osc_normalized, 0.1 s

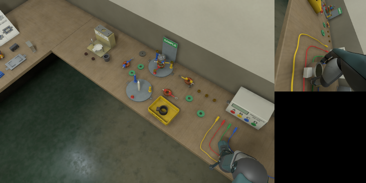R 254 -563 32, -28 -34 -90, 77 -64 0, 32, tips 15 13 125, 16 75 125, 6 44 63. Base. Camera 286 3 1279, 42 -32 -85, -66 -75 -5

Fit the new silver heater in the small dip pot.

[0.000, 0.000, 0.000, 0.000, 0.000, 0.000, 0.65, 0.000, 0.000, 0.000, 0.000, 0.000, 0.000, 0.000, 0.000, 0.000, 0.000, 0.000, 0.000]
